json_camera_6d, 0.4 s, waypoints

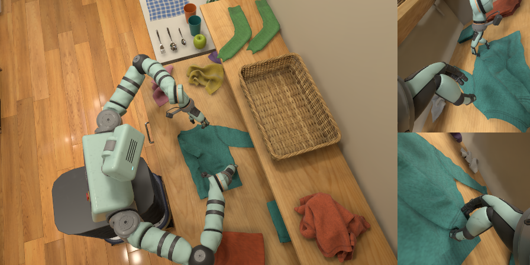R 138 195 1333, 3 37 93, 65 -71 26, 51, tips 13 8 105, 18 72 106, 4 70 105. L -2 -37 1278, 3 39 92, -90 -38 19, 34, tips 13 -16 105, 18 -63 106, 3 -63 105. Base. Camera 2130, -4 -38 -93
{"right": {"position": [0.138, 0.195, 1.333], "rotation": [-0.758, -0.595, 0.266, 0.651, -0.712, 0.264], "gripper": 0.051, "thumb": [0.013, 0.008, 0.105], "index": [0.018, 0.072, 0.106], "middle": [0.004, 0.070, 0.105]}, "left": {"position": [-0.002, -0.037, 1.278], "rotation": [-0.429, 0.839, -0.335, -0.903, -0.384, 0.194], "gripper": 0.034, "thumb": [0.013, -0.016, 0.105], "index": [0.018, -0.063, 0.106], "middle": [0.003, -0.063, 0.105]}, "base": [0.000, 0.000, 0.000]}

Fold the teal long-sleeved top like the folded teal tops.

{"right": {"position": [0.138, 0.195, 1.333], "rotation": [-0.758, -0.595, 0.266, 0.651, -0.712, 0.264], "gripper": 0.038, "thumb": [0.013, 0.014, 0.105], "index": [0.018, 0.066, 0.106], "middle": [0.004, 0.063, 0.105]}, "left": {"position": [-0.002, -0.037, 1.278], "rotation": [-0.429, 0.839, -0.335, -0.903, -0.384, 0.194], "gripper": 0.034, "thumb": [0.013, -0.016, 0.105], "index": [0.018, -0.063, 0.106], "middle": [0.004, -0.063, 0.105]}, "base": [0.000, 0.000, 0.000]}
